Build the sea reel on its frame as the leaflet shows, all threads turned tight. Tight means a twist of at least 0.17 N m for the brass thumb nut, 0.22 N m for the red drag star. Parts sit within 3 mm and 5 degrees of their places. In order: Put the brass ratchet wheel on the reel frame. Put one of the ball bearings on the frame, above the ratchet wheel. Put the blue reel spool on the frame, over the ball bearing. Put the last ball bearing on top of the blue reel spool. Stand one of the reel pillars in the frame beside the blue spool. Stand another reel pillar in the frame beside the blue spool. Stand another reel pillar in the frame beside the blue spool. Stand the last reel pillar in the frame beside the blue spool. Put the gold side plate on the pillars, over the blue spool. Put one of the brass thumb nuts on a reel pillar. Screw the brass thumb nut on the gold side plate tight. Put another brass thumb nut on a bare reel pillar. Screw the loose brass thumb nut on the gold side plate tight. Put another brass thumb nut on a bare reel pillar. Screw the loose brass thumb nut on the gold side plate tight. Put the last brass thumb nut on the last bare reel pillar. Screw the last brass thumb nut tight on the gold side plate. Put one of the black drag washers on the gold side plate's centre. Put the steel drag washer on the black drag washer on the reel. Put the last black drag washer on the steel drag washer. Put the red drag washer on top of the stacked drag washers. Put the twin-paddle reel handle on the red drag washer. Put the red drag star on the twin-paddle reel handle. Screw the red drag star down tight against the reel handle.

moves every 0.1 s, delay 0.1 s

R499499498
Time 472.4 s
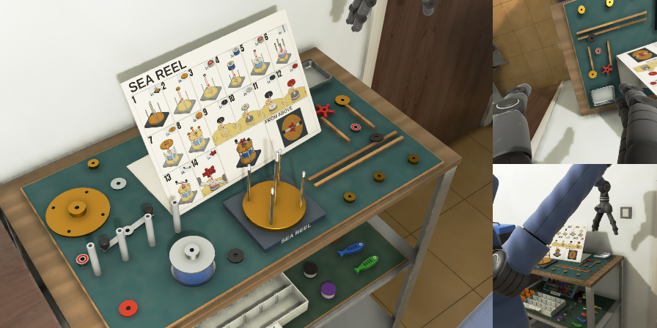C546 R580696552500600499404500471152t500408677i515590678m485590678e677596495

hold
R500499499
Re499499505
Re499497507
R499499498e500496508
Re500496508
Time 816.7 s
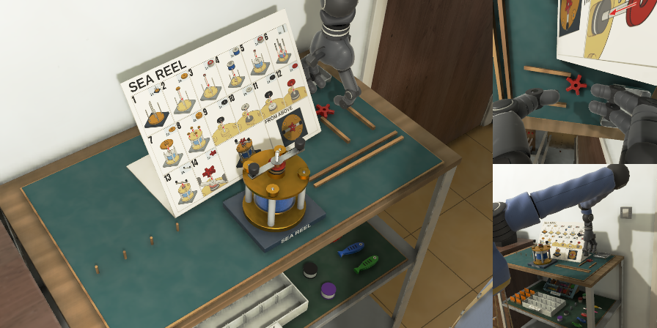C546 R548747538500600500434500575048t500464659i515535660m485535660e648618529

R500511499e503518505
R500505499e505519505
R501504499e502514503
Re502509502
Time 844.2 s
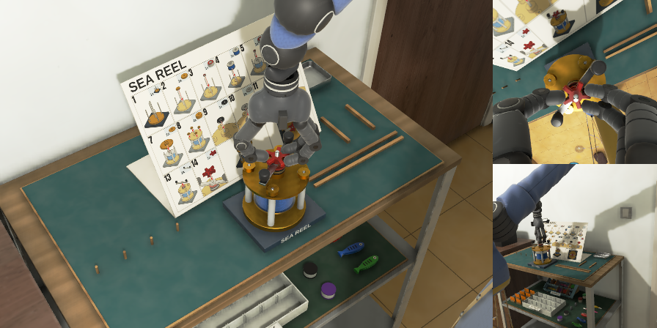C546 R514718459500600500600500510025t500474659i515523660m485521661e600578503

Rt500499500i500495500m500500499
Ri500495500
R499500498500502500500i500494499
R499500498500512500500t500504499i500498499m500496499
R499499498500522500500t500509497i500495497m500493498
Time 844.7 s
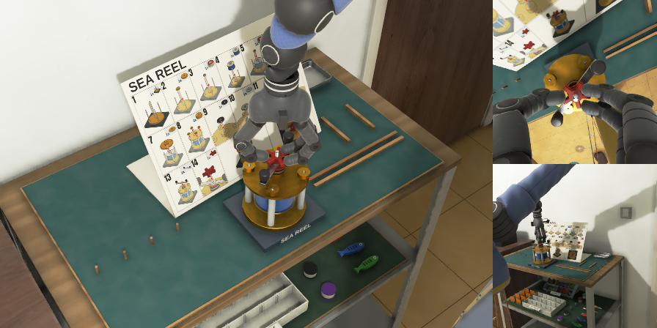C546 R515718459500600500600500507024t500473659i515519661m485522660e600579503

R499499498500528500500t500512495i500492496m500489496
R500499498500529500500t500511495i500491495m500489495e501506504
R500498498501529500500t500510495i500490495m500488495
R500498498501528500500t500510495
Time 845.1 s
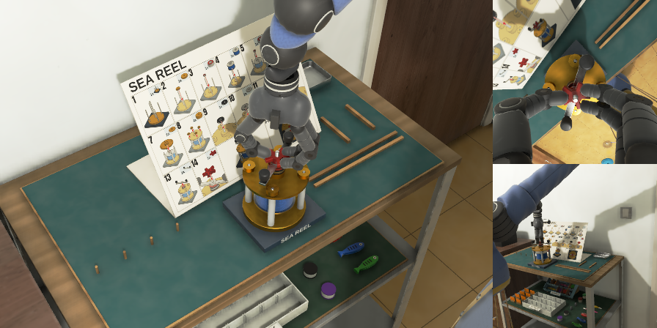C546 R515718459500600500595500467018t500478658i515517659m485519660e600581505

R500498498500528500500t500511495i500491496
R500498499500529500500e501507505
R500498499500529500500
R500499498500528500500
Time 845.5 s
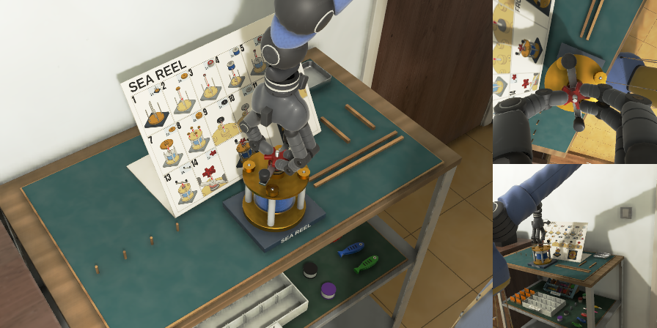C546 R515718459500600500573500432017t500478658i515517660m485519660e601584507

R500499499500528500500e501506504
R500499499500526500500
R500499498500517500500
Rt500509496i500493497m500490496
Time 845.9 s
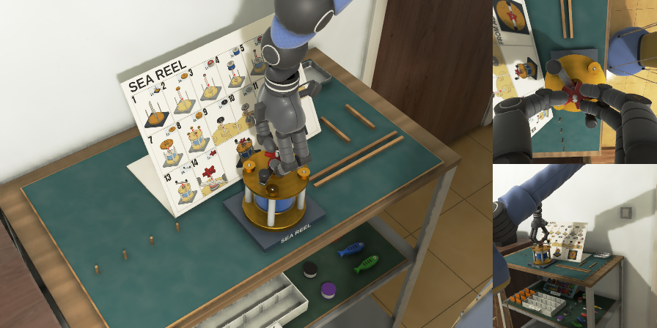C546 R515718459500600500542500409017t500478658i515517660m485519660e601586508

Rt500508496i500494497m500491496
Rt500509496i500493497m500490496
Rt500507497i500494498m500492497
Rt500503499i500498499m500497499
Rt500499500i500501500m500501500
Rt500498500i500502500m500502500
Rt500497500i500504500m500503500
Rt500496500i500505500m500504500
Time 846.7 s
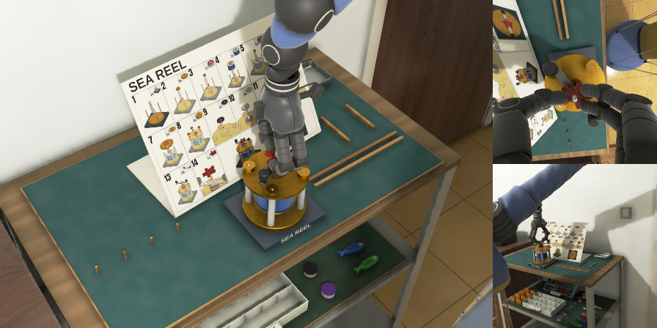C546 R515718459500600500540500408021t500476658i515518660m485521660e601586508

R500499499t500488501i500516500m500512500
Rt500485502i500519499m500512499
Rt500491500i500518499
Rt500499500i500508500m500504500
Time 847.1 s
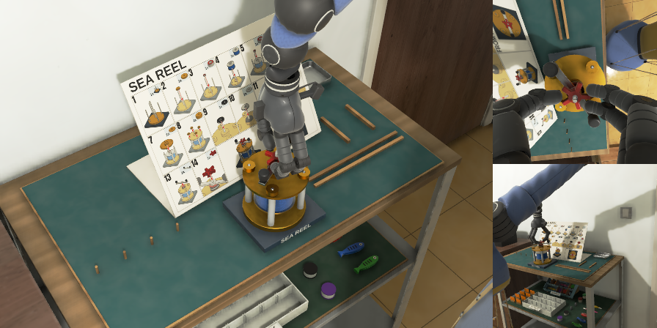C546 R515718459500600500540500408047t500463660i515534660m485531660e601586508

R500499498500497500500t500503499i500499501
R500499498500483500500i500495501
R500499498501467499500e498494496
R500498498501459500500
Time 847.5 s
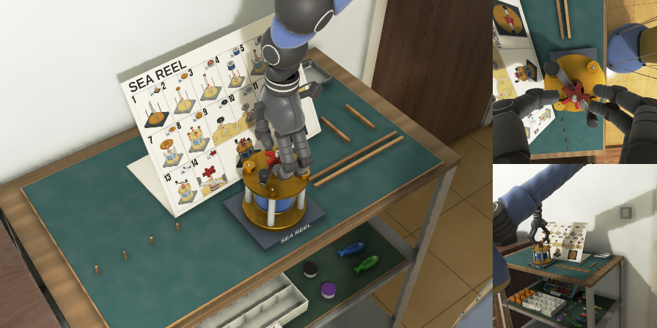C546 R515718459500600500555500417048t500464659i515536660m485534660e601584507

R499498497500458500500e499492495
R500499498500458500500
R500499498501458500500
R500499498500458500500e500493495
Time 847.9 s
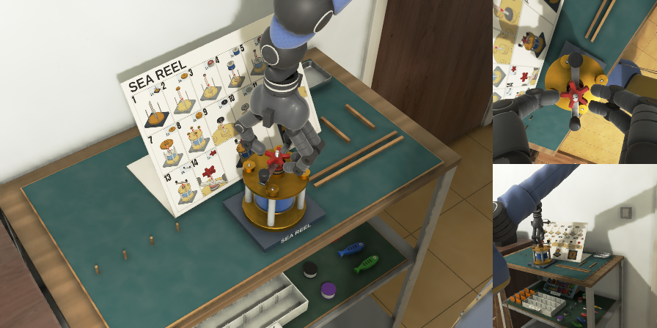C546 R514718459500600500594500465047t500464659i515534660m485534660e600581505

R500498498500461500500
R500498498500476500500
hold
R500499498500499500500
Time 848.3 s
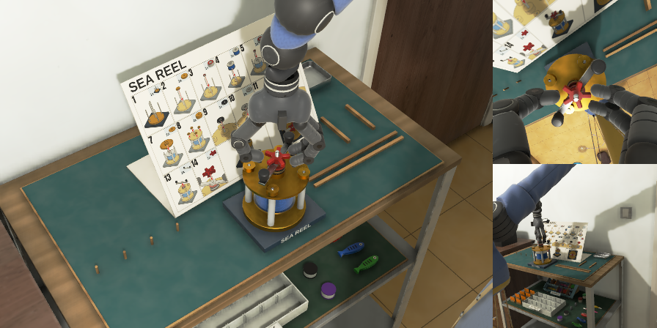C546 R514718459500600500600500509047t500464659i515534660m485534660e600578503

hold
Rt500503500i500496500m500496500
Rt500504500i500495500m500495500
R500498499i500495500m500495500
Rt500506500i500501500m500495500
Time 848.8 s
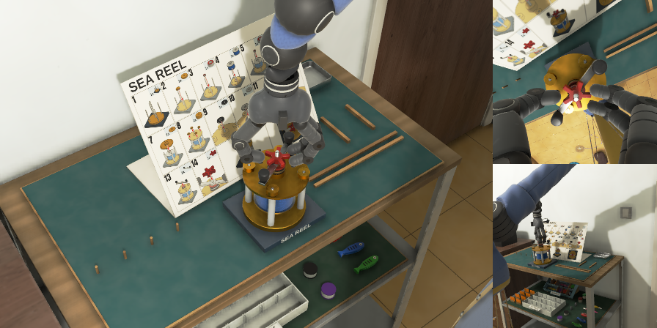C546 R515718459500600500600500510041t500467659i515532661m485530660e600578503

R499499498m500495500
R499500498t500504500m500495500
Rt500503500m500495500
Rm500495500
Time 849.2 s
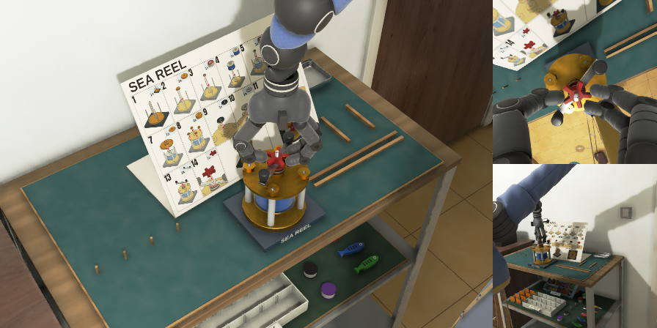C546 R514718459500600500600500510034t500473659i515533660m485525660e600579503

Rt500502500m500495500
Rt500502500m500501500
Rt500503500
Rt500499499i500498499m500497499
R500499498501502500500t500503497i500494498m500492497
